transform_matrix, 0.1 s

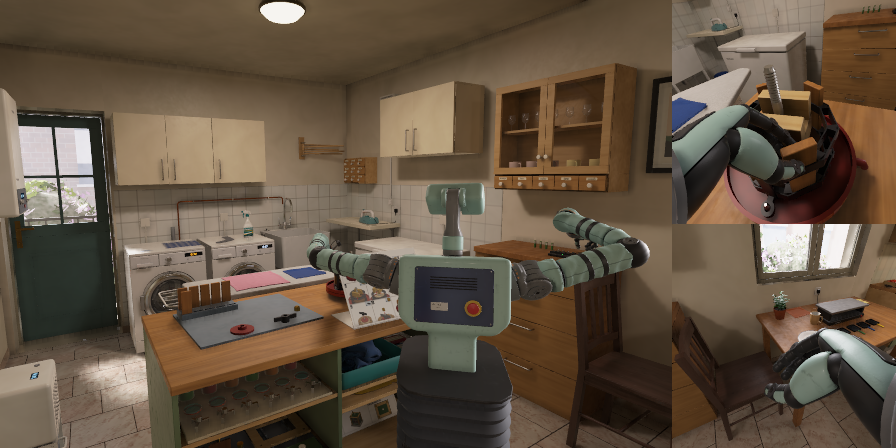R 504 -516 1172, 69 -2 -73, -3 -100 0, 16, tips 13 25 104, 18 54 106, 3 54 105. L 605 476 1012, -1 -57 -82, -100 -6 5, 16, tips 13 -24 105, 19 -53 105, 4 -53 105. Base. Camera -1269 52 1474, 96 24 -12, 24 -97 -1
right matrix: 0.728 -0.028 0.685 0.504 -0.017 -1.000 -0.022 -0.516 0.686 0.004 -0.728 1.172; gripper: 0.016; thumb: 0.013 0.025 0.104; index: 0.018 0.054 0.106; middle: 0.003 0.054 0.105
left matrix: 0.081 -0.997 -0.008 0.605 -0.821 -0.062 -0.568 0.476 0.565 0.052 -0.823 1.012; gripper: 0.016; thumb: 0.013 -0.024 0.105; index: 0.019 -0.053 0.105; middle: 0.004 -0.053 0.105
base: 0.000 0.000 0.000

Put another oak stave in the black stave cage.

right matrix: 0.728 -0.028 0.685 0.504 -0.018 -1.000 -0.021 -0.516 0.685 0.003 -0.728 1.172
left matrix: 0.081 -0.997 -0.007 0.606 -0.821 -0.062 -0.568 0.476 0.565 0.052 -0.823 1.014; gripper: 0.015; thumb: 0.013 -0.025 0.104; index: 0.018 -0.053 0.105
